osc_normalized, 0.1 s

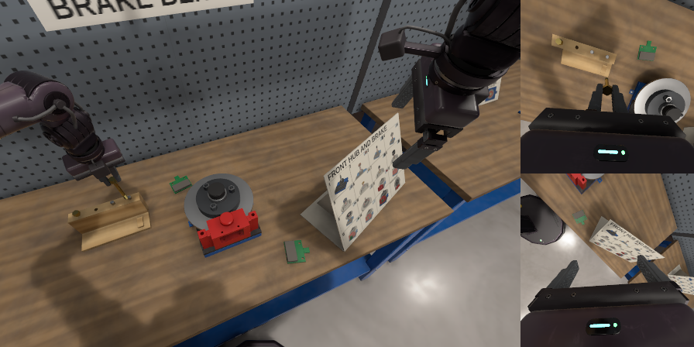R 444 -234 522, 29 0 -96, 94 -19 28, 110. L 541 403 268, 15 10 -98, 57 -82 0, 16. Base. Head 0 50. Camera 133 1 788, 64 0 -77, 0 -100 0

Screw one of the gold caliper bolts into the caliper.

[0.000, 0.000, 0.000, 0.000, 0.000, 0.000, -1.00, -0.014, -0.179, 0.023, -0.010, -0.003, 0.035, 1.00, 0.000, 0.000, 0.000, 0.000, 0.000]
